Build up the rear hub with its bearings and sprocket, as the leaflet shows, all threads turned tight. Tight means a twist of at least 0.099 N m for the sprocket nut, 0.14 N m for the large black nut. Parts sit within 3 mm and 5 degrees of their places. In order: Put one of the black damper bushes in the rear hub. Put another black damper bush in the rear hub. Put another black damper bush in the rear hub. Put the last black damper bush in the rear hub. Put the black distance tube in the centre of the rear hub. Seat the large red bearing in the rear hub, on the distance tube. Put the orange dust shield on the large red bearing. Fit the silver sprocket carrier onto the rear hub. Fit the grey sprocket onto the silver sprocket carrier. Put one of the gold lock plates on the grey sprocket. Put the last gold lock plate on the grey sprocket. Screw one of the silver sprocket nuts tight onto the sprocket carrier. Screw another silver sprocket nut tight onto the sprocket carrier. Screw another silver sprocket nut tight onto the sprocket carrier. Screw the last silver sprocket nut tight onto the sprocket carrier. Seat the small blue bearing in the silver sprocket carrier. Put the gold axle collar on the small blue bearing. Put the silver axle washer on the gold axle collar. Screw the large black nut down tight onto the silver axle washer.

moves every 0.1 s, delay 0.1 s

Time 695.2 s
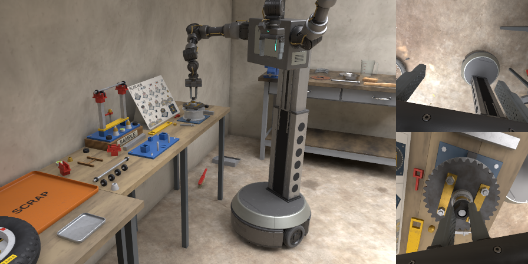C521 R485660842500600500600500500021e487556892 L577564668500600500447500585110e640486673

R499500499500562500500
R499500499500561500500e501503500
R499500499501560500500
R499500499501561500500
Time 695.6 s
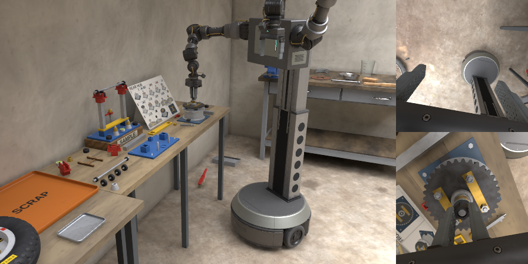C521 R485660842500600500569500428021e488557893 L577564668500600500447500585110e640485673

R498500499500562500500
R498500499500561500500e501503501
R498500499500562500500
R498500499501561500500
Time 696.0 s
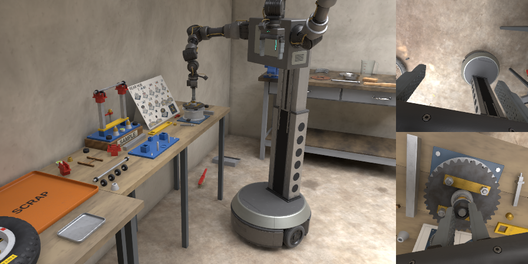C521 R485660842501600500495500400021e488559893 L577565668500600500447500585110e640485673

R498500500501561500500e500502500
R498500500501560500500
R498500500501562500500
R498500500501561500500
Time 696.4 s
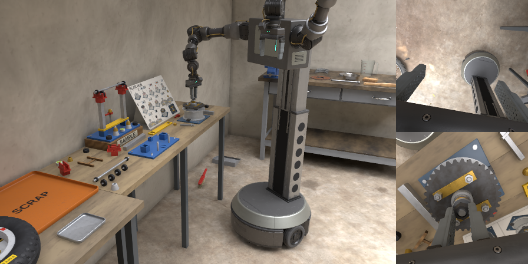C521 R485660842501600500425500434021e488560894 L577565668500600500447500585110e640486673

R499500500501561500500e500501500
R499500500501561500500
R499500500501561500500
R499500500500561500500
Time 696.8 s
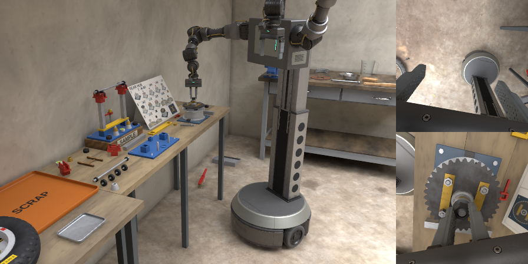C521 R485660842500600499400500509021e489561895 L577564668500600500447500585110e640485673

R499500500500561500500e501502502
R499500500500561500500
R499500500500560500500
R500500500500561500500
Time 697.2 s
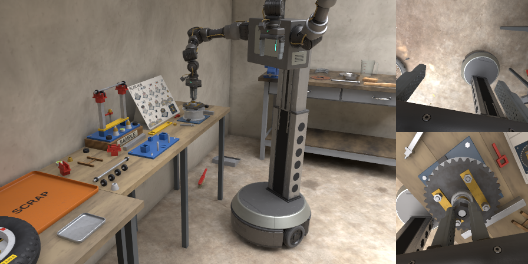C521 R485660842500600499438500578021e489562895 L577565668500600500447500585110e640486673

R500500500500548500500e500500500
R500500500500527500500
hold
hold
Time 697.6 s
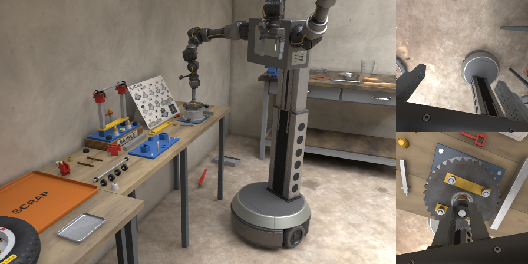C521 R485660842499600500487500599021e489563895 L577564668500600500447500585110e640485673

hold
R500500500500500500510
R500500500500500500509
hold
hold
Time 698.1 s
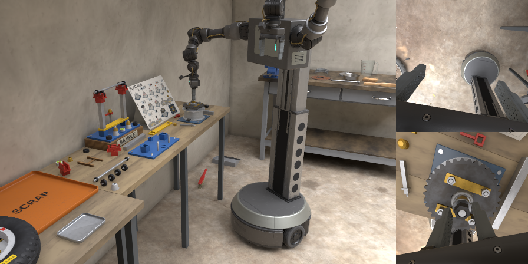C521 R485660842499600500487500599031e489563895 L577565668500600500447500585110e640485673

R500500500500488500500
R500500500500466500500
R500500500500448500500
R500500500500441500500
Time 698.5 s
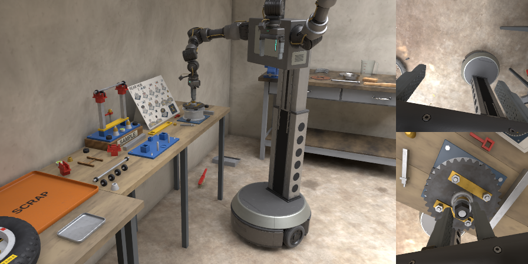C521 R485660842499600499461500592030e489563895 L577565668500600500447500585110e640485673

R500500500500440500500e498495497
R500500500500440500500
R500499500500440500500
R501499500500439500500
